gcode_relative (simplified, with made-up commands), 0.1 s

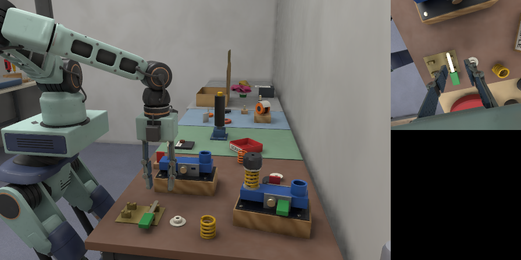R 381 -158 102, 0 0 -100, 100 2 0, 46. Base. Camera 603 -909 483, -16 94 -29, 99 16 -1

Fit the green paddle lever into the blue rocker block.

G91 G1 X-5.6 Y-18.3 Z-2.0
